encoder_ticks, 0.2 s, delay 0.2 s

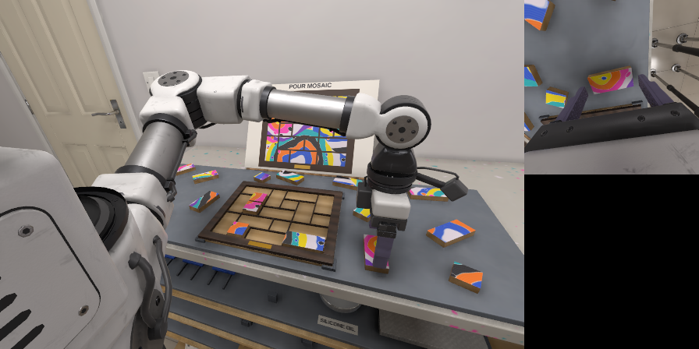R joints -25 110 88 119 71 83 -6, 573 -248 52, -1 1 -100, -100 -4 1, 91. Torso joints 571. Base. Camera 194 -193 389, 81 35 -47, 35 -93 -9
1769,3294,3050,3401,2859,2992,1984,91,571,0,0,2048

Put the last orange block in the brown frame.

1769,3290,3058,3404,2868,2984,1976,91,571,0,0,2048
